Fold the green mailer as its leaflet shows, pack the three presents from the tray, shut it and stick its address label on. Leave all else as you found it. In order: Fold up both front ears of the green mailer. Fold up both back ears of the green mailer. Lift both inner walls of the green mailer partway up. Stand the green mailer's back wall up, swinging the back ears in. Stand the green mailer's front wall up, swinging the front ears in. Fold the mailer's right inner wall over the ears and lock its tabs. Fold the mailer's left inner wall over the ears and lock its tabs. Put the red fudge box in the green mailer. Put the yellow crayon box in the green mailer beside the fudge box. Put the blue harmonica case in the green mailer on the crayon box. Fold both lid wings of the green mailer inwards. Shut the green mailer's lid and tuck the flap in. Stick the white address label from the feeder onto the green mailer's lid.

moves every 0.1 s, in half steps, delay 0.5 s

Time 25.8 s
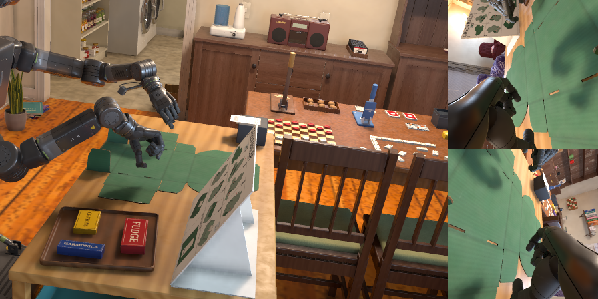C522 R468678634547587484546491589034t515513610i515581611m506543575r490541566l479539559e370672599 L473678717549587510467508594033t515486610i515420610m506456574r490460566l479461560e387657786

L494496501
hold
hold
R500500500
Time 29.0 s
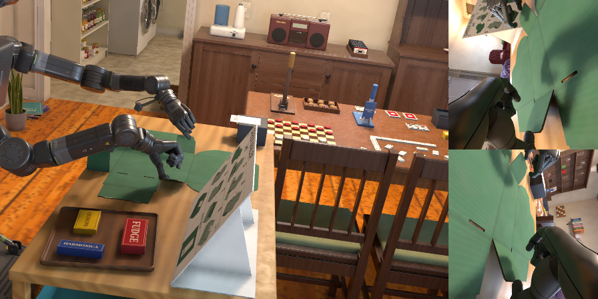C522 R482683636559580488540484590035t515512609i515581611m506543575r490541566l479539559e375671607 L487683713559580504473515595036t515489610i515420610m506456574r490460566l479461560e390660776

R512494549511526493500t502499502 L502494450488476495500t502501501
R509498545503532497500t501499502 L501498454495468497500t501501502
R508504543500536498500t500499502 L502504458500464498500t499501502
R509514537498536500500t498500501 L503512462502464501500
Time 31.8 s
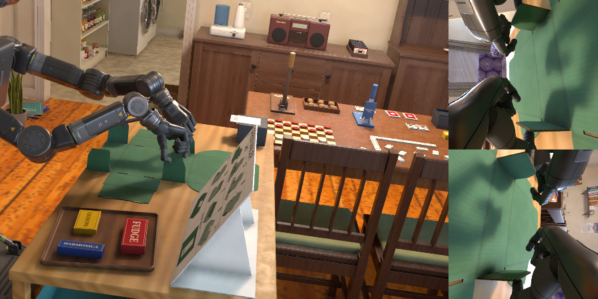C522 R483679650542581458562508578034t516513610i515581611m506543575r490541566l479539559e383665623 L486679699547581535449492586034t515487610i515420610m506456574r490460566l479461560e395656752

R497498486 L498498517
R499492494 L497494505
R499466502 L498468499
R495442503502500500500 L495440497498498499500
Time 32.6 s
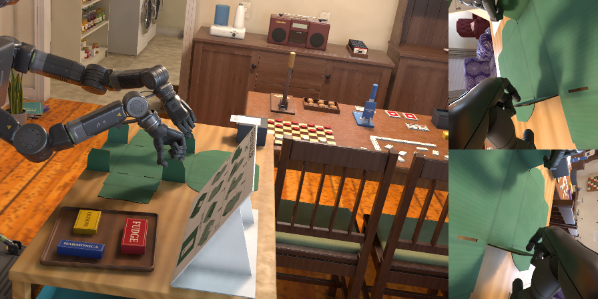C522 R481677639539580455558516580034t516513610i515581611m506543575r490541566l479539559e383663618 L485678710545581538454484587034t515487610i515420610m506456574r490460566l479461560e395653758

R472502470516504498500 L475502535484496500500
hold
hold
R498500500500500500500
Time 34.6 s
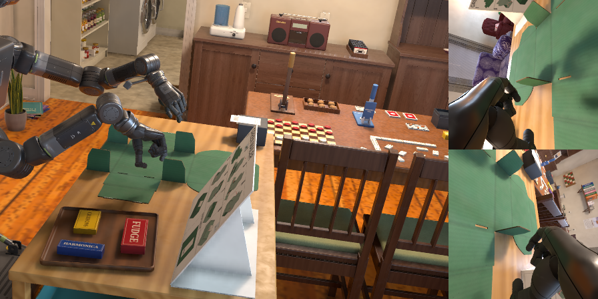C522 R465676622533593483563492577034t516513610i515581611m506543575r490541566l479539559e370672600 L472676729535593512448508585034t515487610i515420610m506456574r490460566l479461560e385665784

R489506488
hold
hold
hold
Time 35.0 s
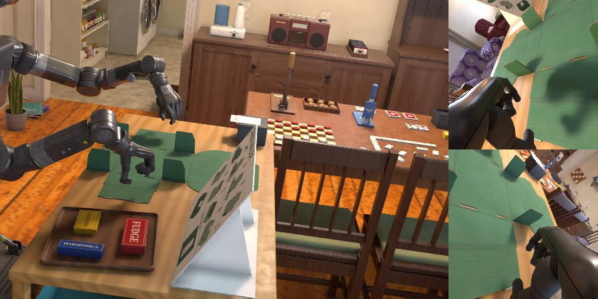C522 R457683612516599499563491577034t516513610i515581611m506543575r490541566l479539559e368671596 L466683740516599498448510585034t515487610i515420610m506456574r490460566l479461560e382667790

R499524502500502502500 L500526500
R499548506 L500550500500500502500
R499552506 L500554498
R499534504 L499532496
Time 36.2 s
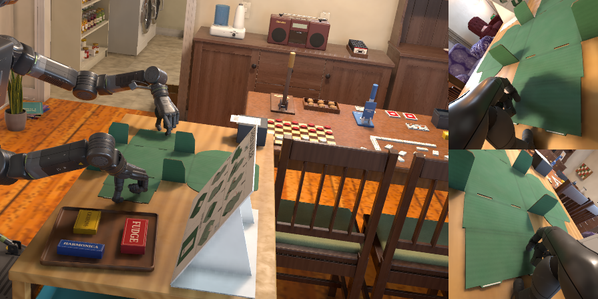C522 R453695611508600506563490577034t515514609i515581611m506543575r490541566l479539559e366675597 L463695743507599492449510585033t514486609i515420610m506456574r490460566l479461560e379672790

R498480511501500496500t504501500 L496480491499498496500
R499466513500502492500t504502500 L495468489498498492500t505498499
R495458515501502485500t505503499 L492458485498498484500t505497498e493496514
R494458520501502479500t505504498 L491456481495498479500t506496498
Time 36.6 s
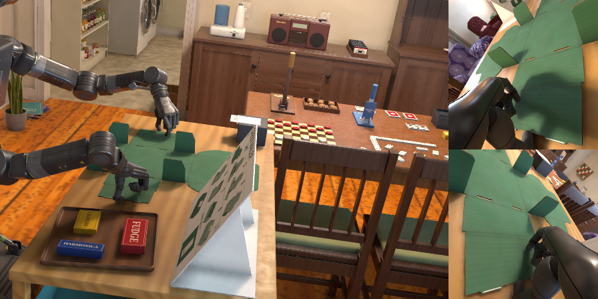C522 R454695612507600506563491577035t513512610i515581611m506543575r490541566l479539559e366675597 L463695742506600493449510585035t513488610i515420610m506456574r490460566l479461560e380672789

R495462522504504474500t506505498 L491460480492496475500t506495498
R495464524508504473500t506505497 L492464477490496476500
R496466526510504473500t507505497 L492466475488496474500t507495498
R496468528511506471500t507505497 L492466473483494473500t507495498
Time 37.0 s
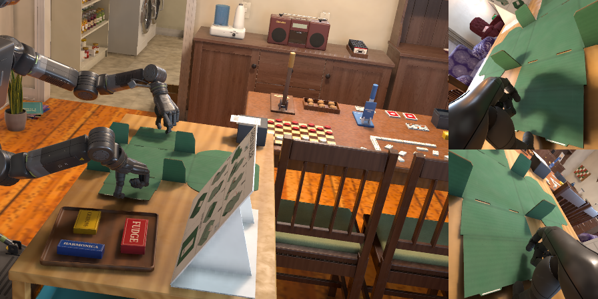C522 R454691612511599506563489577037t513511611i515581611m506543575r490541566l479539559e366675597 L463691741510599493448511585036t513489611i515420610m506456574r490460566l479461560e380671790

R497468530513506470500t507504498 L492466473481494472500t507495498
R497466532515506470500t507502500 L491466471481494472500t507497499
R495460532517506469500 L491462469479494472500
R493456532520506471500t503499502 L488454468477494473500t503500501
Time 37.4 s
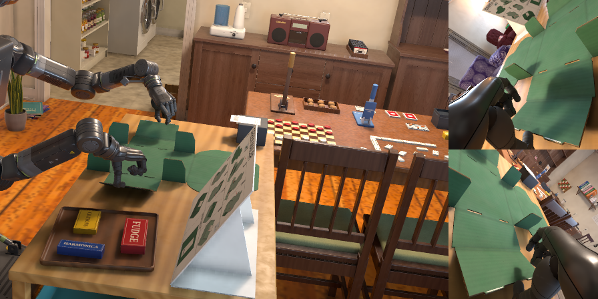C522 R454681615531595508561474575034t513513609i515581611m506543575r490541566l479539559e360680595 L462682738529595488450526583035t513488610i515420610m506456574r490460566l479461560e375673795

R493450532520506473500t496498502 L489450470476494475500t496502502
R496452534522504478500t495497501 L490452467477496481500t495503502
R499456537519500483500 L493458463480500486500
R500462541514500488500t498499500 L495460460483500490500
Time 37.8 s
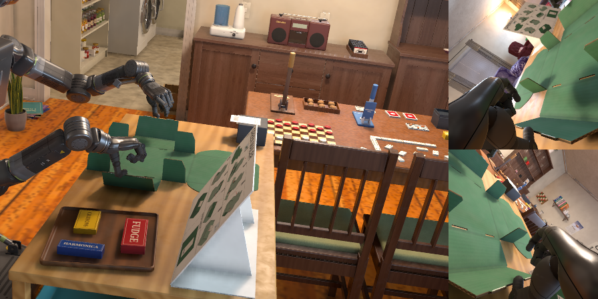C522 R454674621550585515556454569031t520516608i515581611m506543575r490541566l479539559e355687597 L462674732548585478454545576031t520484608i515420610m506456574r490460566l479461560e370679797

R499468548507500494500 L493466454t499501500
R500472551 L492472450
R501478555 L493478444
R503484557 L495486444
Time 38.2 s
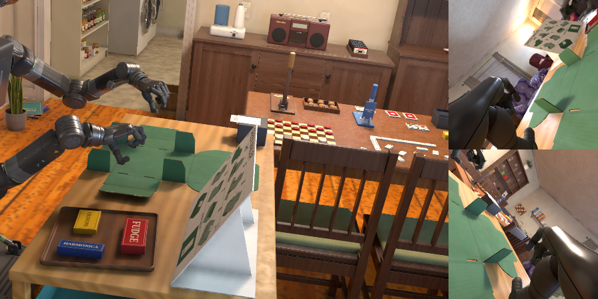C522 R454664628564573525549437560034t516514609i515581611m506543575r490541566l479539559e354692602 L461664725560573467460563566033t516486610i515420610m506456574r490460566l479461560e368684794

R502492559 L494492442
R501498549 L495496452
R498502500 L498500500502500500500
R495502444496500501500 L503504557504500501500
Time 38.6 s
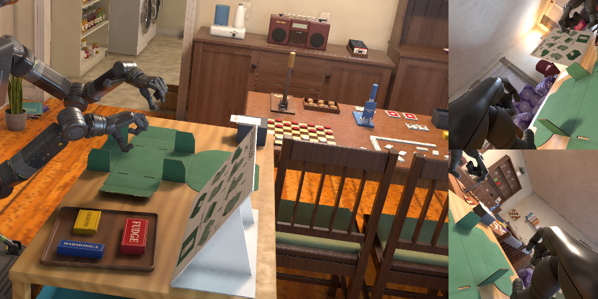C522 R455659637565571527548434558034t516514609i515581611m506543575r490541566l479539559e356693605 L460659716561570464461566564034t515487610i515420610m506456574r490460566l479461560e371685789

R492508414493500506500 L504510587507500504500
R493514411490500509500e489482455 L505516591510500508500
R496524415486500512500e493480461 L506524587517500510500
R497530420481500515500 L507528581521500511500
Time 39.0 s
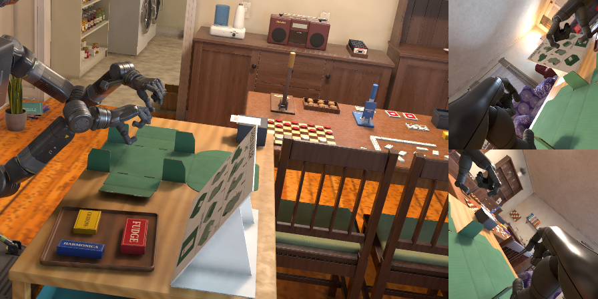C522 R455658647565571527548434558034t516514609i515581611m506543575r490541566l479539559e359693609 L460658707561571465461566564034t515487610i515420610m506456574r490460566l479461560e375685782

R495522427476500518500 L507524572524500515500
R492510440474500519500 L502510559528500516500
R489476464472502519500 L494474536532498515500
R487448487471502517500 L487446515531498511500
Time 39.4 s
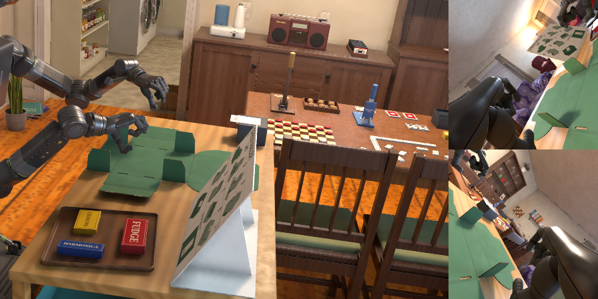C522 R454662629561576522551441562034t516514609i515581611m506543575r490541566l479539559e356690600 L461662725558576470458559569034t515487610i515420610m506456574r490460566l479461560e371681794

R487452499480502511500 L488452503520498507500
R492480500491502504500 L492482502
L498498500502500501500
hold
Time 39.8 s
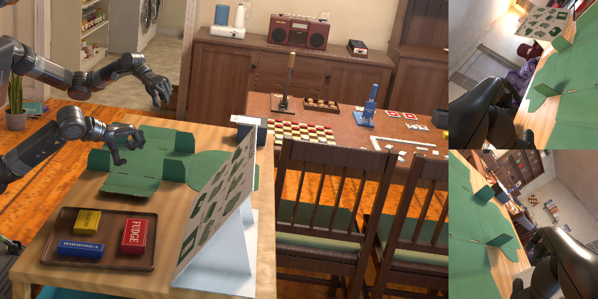C522 R453664616551586507558460571034t516514609i515581611m506543575r490541566l479539559e358681592 L461664738549586486452540578034t515487610i515420610m506456574r490460566l479461560e372673799

hold
hold
hold
L496496501
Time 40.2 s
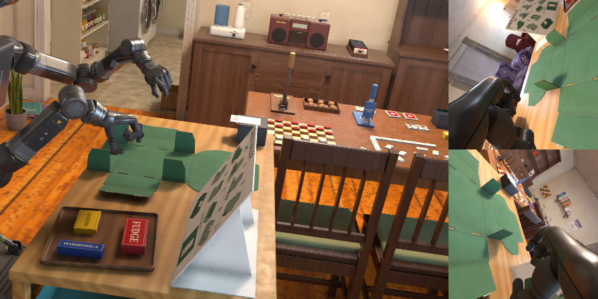C522 R451659615547588498561470574034t516514609i515581611m506543575r490541566l479539559e361675590 L460659739546589495450530581034t515487610i515420610m506456574r490460566l479461560e376667799

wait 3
R505530488505496513500 L505530511495504514500
R511564477510492526500 L514562523492508527500
R515582470514490534500 L520582530492508535500
R515580470514490534500 L517580529491508533500
R511574477513492528500 L512574524492508529500
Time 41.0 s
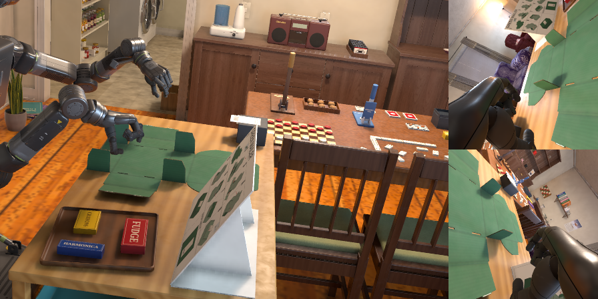C522 R451659615547588498560470574034t516514609i515581611m506543575r490541566l479539559e361675590 L460659739546589495451530581034t515487610i515420610m506456574r490460566l479461560e376667799

R505570485509494520500 L508570517493506522500
R502568493505496513500 L504568509495504515500
R500562498504496507500 L500564502496502509500
R499550502503498503500 L498550499
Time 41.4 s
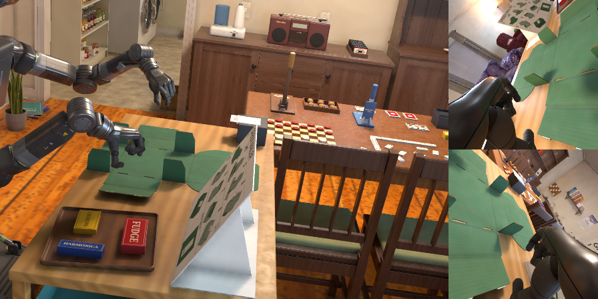C522 R453670611532594506561474575034t516514609i515581611m506543575r490541566l479539559e362674591 L462670742532594490449526582034t515487610i515420610m506456574r490460566l479461560e376668798

R498536507 L497536497
R499518513 L497518488
R498504517 L498504482
R499498521 L497496480500500500500
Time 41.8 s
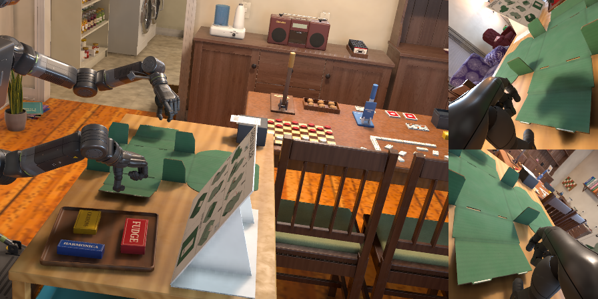C522 R455687608516598514561479576034t516514609i515581611m506543575r490541566l479539559e365674594 L463687746514598484449521584034t515487610i515420610m506456574r490460566l479461560e377672794

R499498523 L497498480
R499498521 L497498480
R500498518 L497498480
R499498513 L497496488
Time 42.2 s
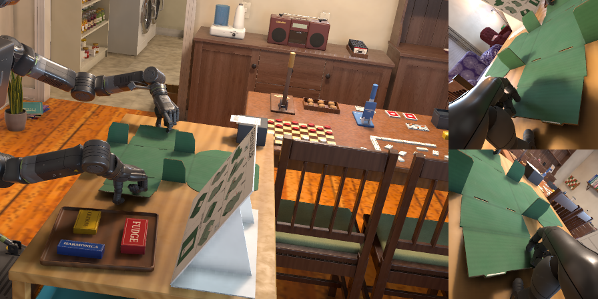C522 R455694610515598516561479576034t515514609i515581611m506543575r490541566l479539559e364677595 L463694744513598483449521583034t515487610i515420610m506456574r490460566l479461560e376674793

R499494506 L497494495
R497482505499502496500 L497480497499500496500
R498466509500502492500 L496466493500498490500
R496458511501502485500 L495458489499496486500
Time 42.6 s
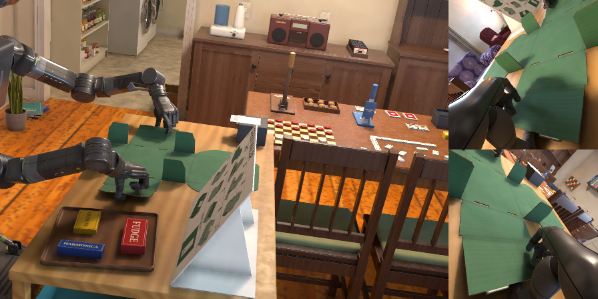C522 R455694614515598515561479576034t515514609i515581611m506543575r490541566l479539559e364678596 L463694740513598483449521583034t515487610i515420610m506456574r490460566l479461560e377675791

R497458513500504484500 L495460487496496484500
R497460515502504481500 L495462487495496481500
R498462517503504479500 L494462485495496479500
R496462519505506476500 L494464483492496477500
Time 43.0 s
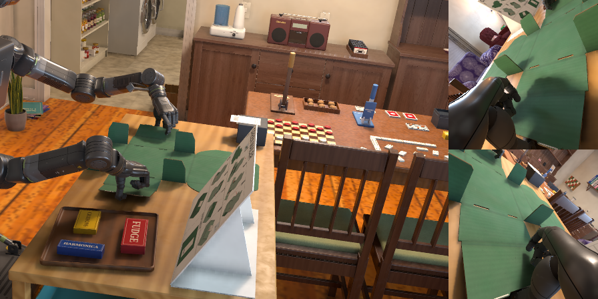C522 R455692616516598515561478576034t515514609i515581611m506543575r490541566l479539559e364678596 L463692738514597483449522583034t515487610i515420610m506456574r490460566l479461560e377675792

R497464521507506476500 L495464481491494478500t500499499
R497466521507506476500 L495466481491492478500
R497466523508506473500 L495464479490492476500
R498468525508508473500 L492468477488494476500t501499500
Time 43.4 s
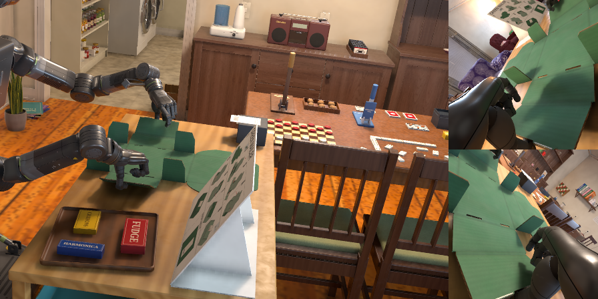C522 R455684618528595515560470574034t515513609i515581611m506543575r490541566l479539559e361681596 L463684735527594481450530581034t515487610i515420610m506456574r490460566l479461560e375676794

R496470528510508475500 L492470475486494477500
R496470528513506478500 L494470475483494479500
R496470528514504482500 L493470473484496483500
R498470527517502484500 L493472473482498486500
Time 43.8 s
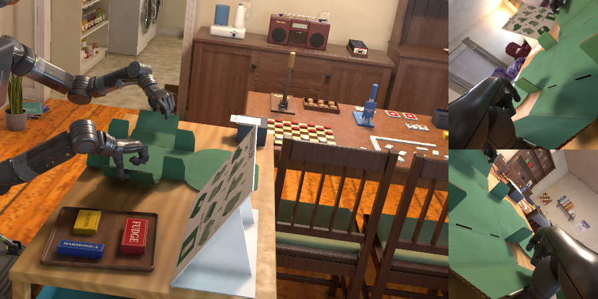C522 R456677622543589517557459571034t515513609i515581611m506543575r490541566l479539559e358685596 L463677732541589478452541577034t515487609i515420610m506456574r490460566l479461560e372679794

R498474525515500486500t501500500 L494474475483500488500t501500500
R498484517510500491500 L496486484488500493500
L498492492
hold
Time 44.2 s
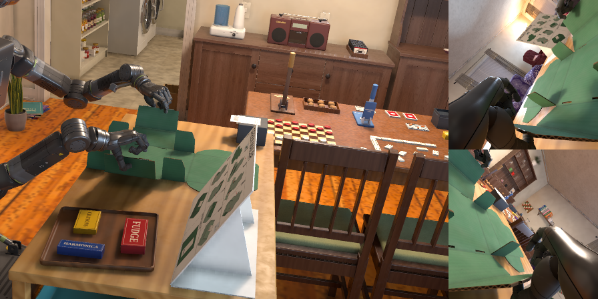C522 R456671627559578521552444564034t515513609i515581611m506543575r490541566l479539559e354691599 L462671727556578472457556571033t515486609i515420610m506456574r490460566l479461560e369684794

hold
R497492513507500494500 L496492491493500496500
R497486523516498488500e497522532 L493486481483500490500
R496484528519498485500 L492484475479500489500
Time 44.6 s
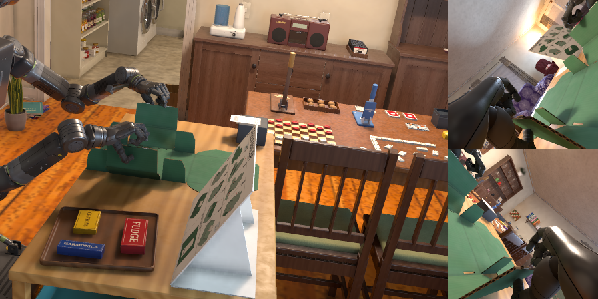C522 R456666632566570528547433558034t515513609i515581611m506543575r490541566l479539559e354694603 L462666722562570464462567563033t515486609i515420610m506456574r490460566l479461560e368687791

R498484525519500483500 L492486475478500487500t502500500
R498488525519502483500 L494488475478500487500
R496492526519500485500t502500500 L494492475478500487500
R497498530519500485500 L493498473481500488500
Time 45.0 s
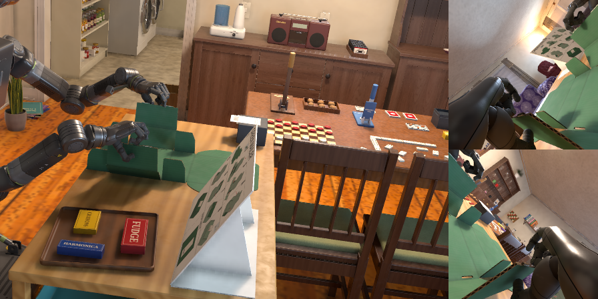C522 R456665634568567530545430556034t515513609i515581611m506543575r490541566l479539559e353695604 L462665720563567462463570561033t515486609i515420610m506456574r490460566l479461560e368688790

R497506530518500488500 L493506471483500490500
R499514531512500491500 L495514470488500493500t501501501
R500516527505500495500 L496516474
R500512518 L496512482498500499500
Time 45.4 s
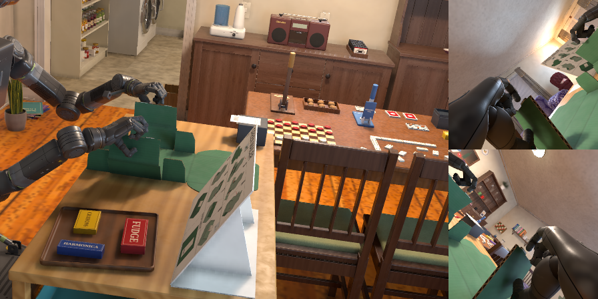C522 R456662640575553539535417544034t515514609i515581611m506543575r490541566l479539559e351701613 L461661714570553451471583548033t515486609i515420610m506456574r490460566l479461560e364695785

Ri500499500
Rt502498501 Lt502502500
hold
hold
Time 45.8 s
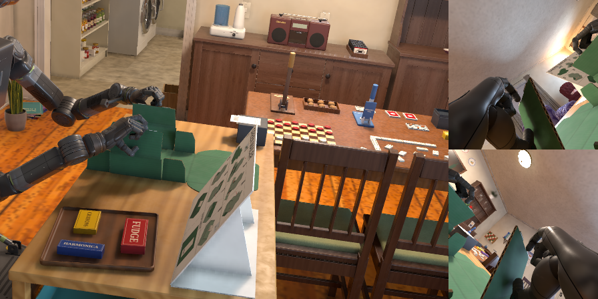C522 R456663646578544544529412537034t515514609i515582611m506543575r490541566l479539559e349706620 L460663708572544447476588541033t515486609i515419611m506456574r490460566l479461560e362699781

hold
R496484482 L500484516500498500500t502501500
R495472464499500502500 L503472536502498501500
R495470444493500506500t499500500 L505470556507498504500t499500500
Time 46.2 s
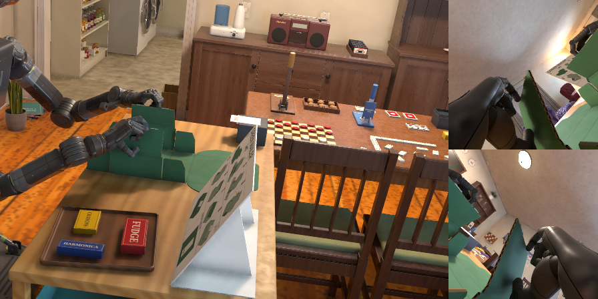C522 R456664647578544543529412537034t516513609i515581611m506543575r490541566l479539559e349706621 L460664707572544447476588540034t516487609i515420611m506456574r490460566l479461560e362699780

R496482433488500511500 L506482567514500509500t499499500
R498496422481500515500t498501500 L506496575522500513500t499499500
R497506420476500518500 L507504581527500516500t499499500
R496506417474502521500 L509508582529500518500
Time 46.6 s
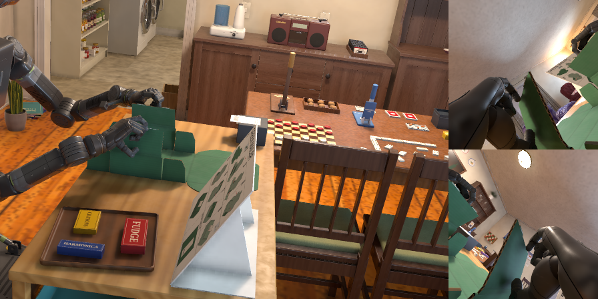C522 R456662643578545543530412537035t517512610i515580611m506543575r490541566l479539559e349705618 L460662711572545447475588541035t517488609i515420610m506456574r490460566l479461560e362698782

R497502418472502521500 L509504582531500517500
R495490437470500522500 L503492563531500517500
R494476456470502522500 L499476546533500517500
R489464478470502520500e525442467 L493462522533498517500
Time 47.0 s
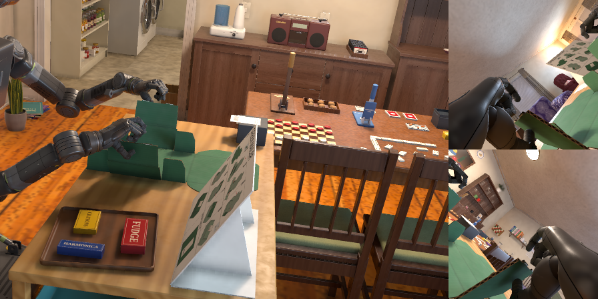C522 R455662628573557537538421548034t515513610i515580611m506543575r490541566l479539559e351697605 L462661726568558455468579552034t516487609i515420610m506456574r490460566l479461560e363689794

R488460493471504517500 L490458509532496513500
R492470500480502511500 L490470500520496507500
hold
L498498500
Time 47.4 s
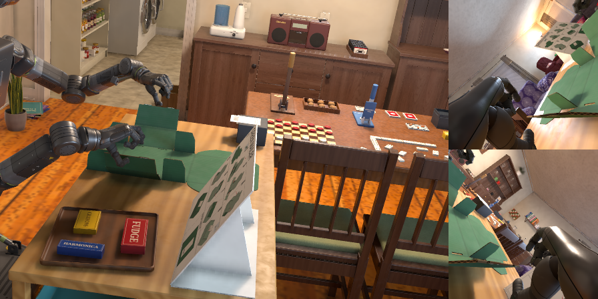C522 R455661615564572525548437561034t515513610i515580611m506543575r490541566l479539559e353689595 L463662739561572467460563566034t516487609i515420610m506456574r490460566l479461560e365681802

hold
hold
R496496501
Lt500500501i500499502
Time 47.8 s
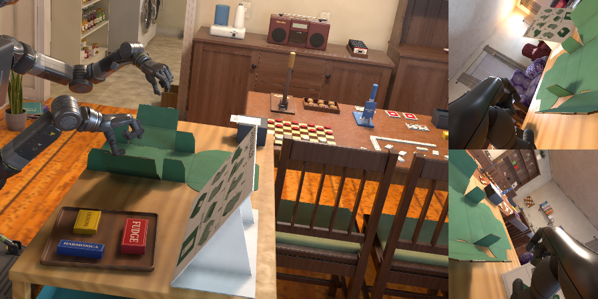C522 R453656612557582511555453569034t515513610i515580611m506543575r490541566l479539559e357678590 L461656742555582483454547575034t516487609i515420610m506456574r490460566l479461560e371670804

Lt501504507i500493508m499499511r500501504l501501501
Lt501512513i502484514m498488533r499499525l501503513
Lt500520513i503479511m498459547r497474550l499491537
Lt498520507i505484505m499446538r496441549l493458546
Lt500513500i505495500m500456516r499442528l491438529
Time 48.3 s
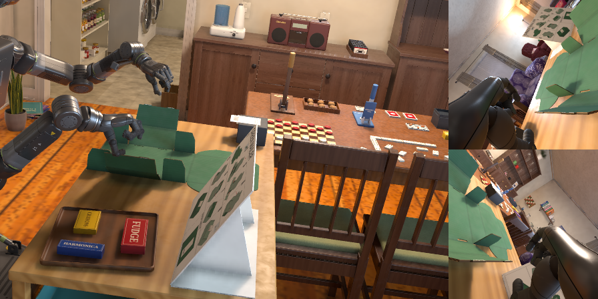C522 R453656613557582511555453569034t515513610i515580611m506543575r490541566l479539559e357678590 L461656742555582482454547575034t516487609i515420611m506456574r490460566l479461560e371670804

Lt499506499i503498500m500477502r500459505l494449506
Lm500487499r501482498l499475494
Ll501490495
hold
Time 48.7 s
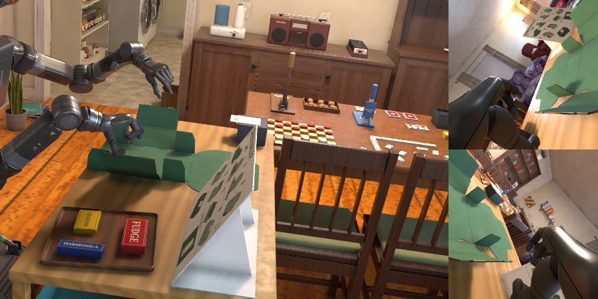C522 R453656613557582511555453569034t515513610i515580611m506543575r490541566l479539559e357678590 L461656742555582482454547575073t516503624i517398625m504433618r488449607l479460588e371670804

Rt500499501i500501502m500500501 Lm500499500l499494497
Rt502495507i500507509m500501513r500499505l500499502
Rt503487512i502517513m499516535r499503529l502496514 Ll500499499
Rt500480512i503521510m498547546r497530552l499512540
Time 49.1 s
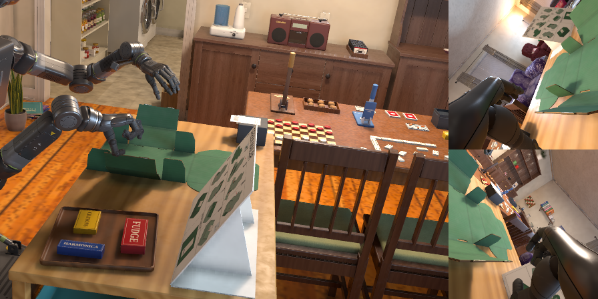C522 R453656613557582511555453569034t515513610i515580611m506543575r490541566l479539559e357678590 L461656742555582482454547575096t515512623i521397625m504398625r488396623l472403606e371670804

Rt499481506i505516504m499558535r496558548l493546545
Ri502507500m499545514r498556525l492567525
Rt499495499i503502500m500522501r501534504l492553502
Ri502500500m500508499r501517498l499522494
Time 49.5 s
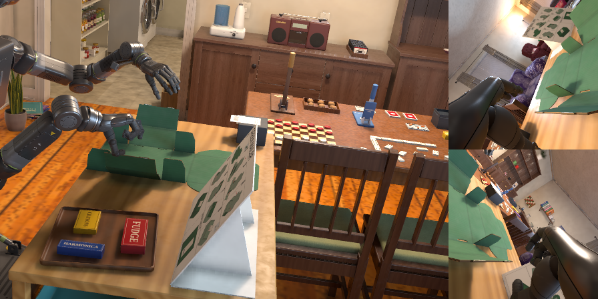C522 R453656613557582511555453569040t516510614i515586617m506543583r490540569l479538561e357678590 L461656742555582482454547575096t515512623i521396625m504394625r488393622l472396602e371670804

Rl501505497
R499498502t500503501i501499500m500499500r500501499l501502499 Lt500496501i500501500m500501500r500501500l499502501
R493496532496496501500t500511501i500495500m500492500r500492500l500499501 L498498509502504501500t500487502i500506501m500507500r500507500l500507503
R486496577492492502500i500491500m500487500r500488500l500493504 L497498521507508504500t500483501i500511500m500512500r500512500l500510505
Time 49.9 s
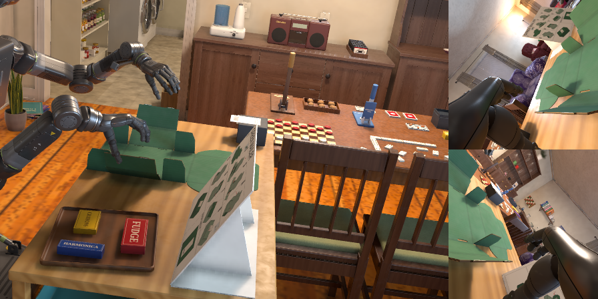C522 R453656613557582511555453569096t516489623i519606624m504601626r487595623l472591608e357678590 L461656742555582482454547575096t515512623i521396625m504394625r488393622l473399604e371670804

R481494609488488501500i500492499m500489500r500495500 L495498532510510506500t500486501m500512500r500511500l500512503
R479494618488486501500t500504500m500495500r500496500l501494503 L496500534510512506500t500488500i500504498m500512500r500511500l500512501
R478494614488484501500i500500499m500498500r500498500 L496500534510512508500t500488500i500506499m500512500r500511500l500505500
R478496614488484501500 L496498534510510508500t500494500i500511500m500512500r500511500l500504500
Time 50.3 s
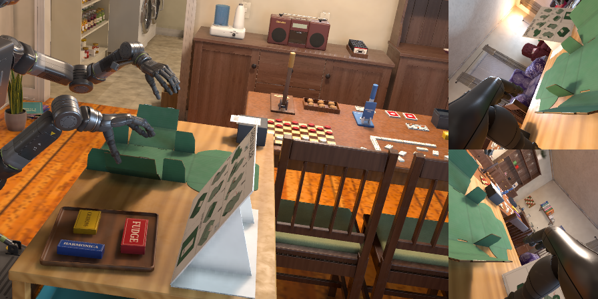C522 R453656613557582511555453569096t515490623i521602626m504605625r488604622l472603603e357678590 L461656742555582482454547575096t515510623i521399626m504394625r488394622l473401605e371669804

R479496612490486500500 L495498532510510506500t500496500i500512500m500511500r500511500
R479496612490486500500e537496551 L497500532510510506500t500497500i500505500m500505500r500505500
R480494614490486500500e540494556 L497500532512512505500i500504500m500503500r500504500
R478494614488486501500 L495500532512512505500
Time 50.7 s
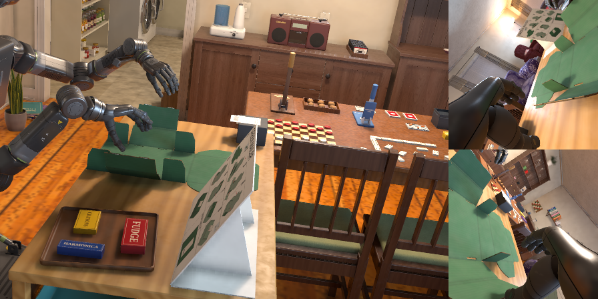C522 R449655635555583509549459577078t515500624i521592625m504593625r488595622l472595607e362679595 L461656748550585484458540581068t515492625i521409625m504410625r488409622l473418609e371666805

R478496612488486501500 L495500530510510506500t500501500i500501500r500501500l500499500
R480494612488486501500 L495498530510510508500t501497500i500502500m500501500r500501500l499500500
R479496612490484500500 L497498530510510508500t501488498i500506499m500504499
R480496612490484500500 L497498530510510506500t500499500i500501500m500501500l500501500
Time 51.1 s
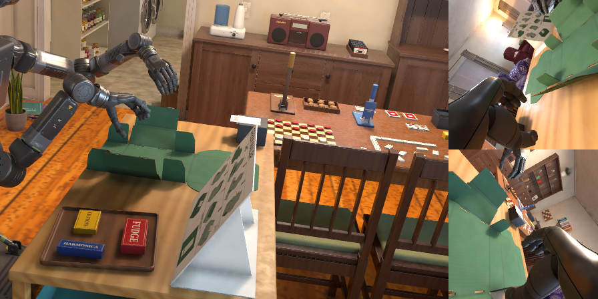C522 R445655658554584508541466585077t515501624i521593625m504592625r488593622l473594607e370678605 L460657755545588486463532587050t515485624i521420625m504421625r488420622l473420609e372662806

R478496612490486500500e534454547 L497498530512510505500
R478494612488486501500e536430530 L495498530512510505500
R479494610488486501500e535422533 L495498530510512506500m500499500
R479496608490486500500e529442559 L495500530510512508500
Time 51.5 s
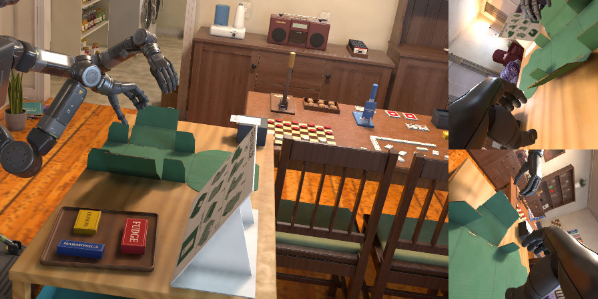C522 R441654682552585505532475591077t515501624i521593625m504592625r488593622l473594607e378674617 L460657762539591490469524592046t515483624i521423625m504422625r488422622l472420609e373658806

R480494612490486500500 L497498530510510508500
R478496612490484500500e517458587 L497500530512510505500
R478494612490484500500e514436577 L497498530512510505500
R479494608490486500500e510418569 L494498528510510506500
